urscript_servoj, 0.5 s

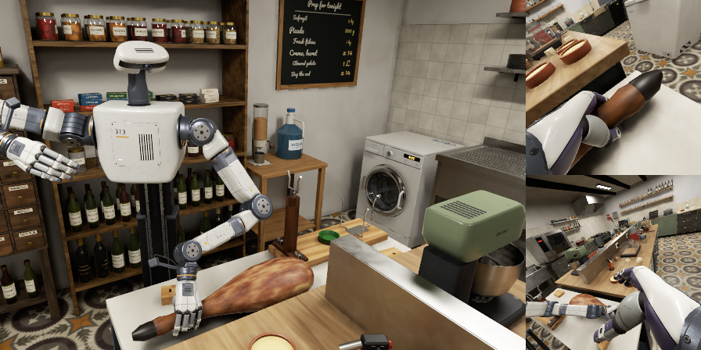R joints 135 62 -130 118 -9 34 170, 430 -91 512, -40 72 -56, 81 57 14, 96, tips 16 -12 123, 21 106 124, 4 106 125, -12 107 121, -28 104 102. L joints 12 37 -47 105 0 -61 78, 496 181 25, 10 -19 -98, -95 -30 -4, 4, tips 17 -38 123, 24 -67 123, 5 -46 108, -10 -42 110, -30 -64 112. Torso joints 819. Base. Camera 1395 369 841, -94 5 -34, 5 100 3
servoj([2.3561, 1.0855, -2.2708, 2.0607, -0.1637, 0.5908, 2.9635]) # right
rq_move(0) # right
set_thumb([0.016, -0.012, 0.123]) # right
set_index([0.021, 0.106, 0.124]) # right
set_middle([0.004, 0.106, 0.125]) # right
set_ring([-0.012, 0.107, 0.121]) # right
set_little([-0.028, 0.104, 0.102]) # right
servoj([0.2101, 0.6499, -0.8128, 1.8311, -0.0070, -1.0575, 1.3569]) # left
rq_move(245) # left
set_thumb([0.017, -0.038, 0.123]) # left
set_index([0.024, -0.067, 0.123]) # left
set_middle([0.005, -0.046, 0.108]) # left
set_ring([-0.010, -0.042, 0.110]) # left
set_little([-0.030, -0.064, 0.112]) # left
set_torso([0.819])
set_base([0.000, 0.000, 0.0000])

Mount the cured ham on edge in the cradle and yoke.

servoj([2.3597, 1.0894, -2.2728, 2.0655, -0.1660, 0.5899, 2.9648]) # right
set_thumb([0.016, -0.011, 0.123]) # right
set_index([0.021, 0.106, 0.125]) # right
set_middle([0.004, 0.107, 0.125]) # right
set_ring([-0.012, 0.106, 0.121]) # right
set_little([-0.028, 0.103, 0.102]) # right
servoj([0.2061, 0.6466, -0.8065, 1.8433, -0.0119, -1.0725, 1.3698]) # left
rq_move(255) # left
set_thumb([0.014, -0.068, 0.110]) # left
set_index([0.022, -0.050, 0.116]) # left
set_middle([0.005, -0.039, 0.101]) # left
set_ring([-0.010, -0.034, 0.102]) # left
set_little([-0.028, -0.056, 0.111]) # left
